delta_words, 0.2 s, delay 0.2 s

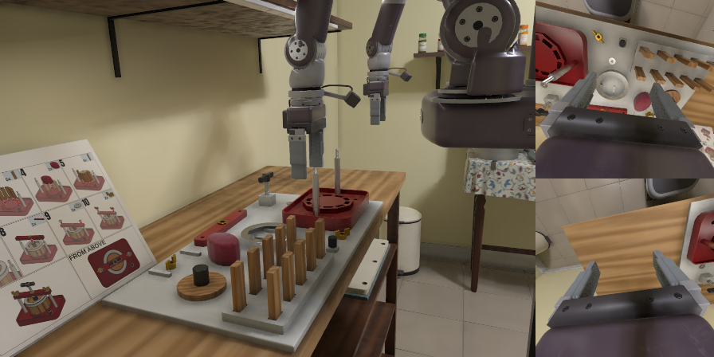R 352 150 1346, 0 100 0, -42 0 -91, 94. L 72 178 809, 0 100 1, -42 0 -91, 94. Base. Camera 1222, -1 24 97, 100 5 0

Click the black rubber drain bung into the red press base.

R down 22 tipaway 0 L down 22 B500500500
